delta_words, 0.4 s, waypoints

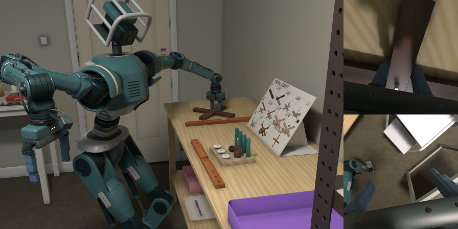R -322 384 794, 0 100 0, -36 0 -93, 110. L 257 645 2064, 1 100 1, 82 0 -57, 39. Base. Camera 659, -1 31 95, 100 3 0

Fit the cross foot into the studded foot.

R right 0 L tipnear 1 close 10 B500500500
